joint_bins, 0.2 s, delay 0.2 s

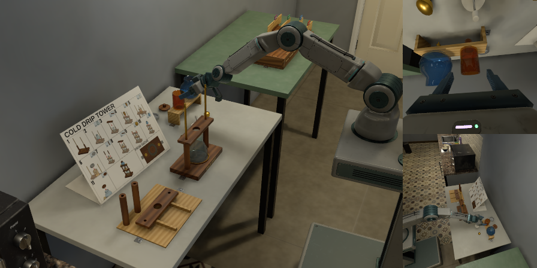R joints 10 64 7 70 28 -8 -33, 867 -94 152, 79 -10 -61, 12 99 0, 79. Torso joints 596. Base. Camera 90 1550 1167, 33 -76 -56, -92 -39 -1

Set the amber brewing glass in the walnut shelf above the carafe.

122 142 117 105 133 139 131 182 128 128 128 128
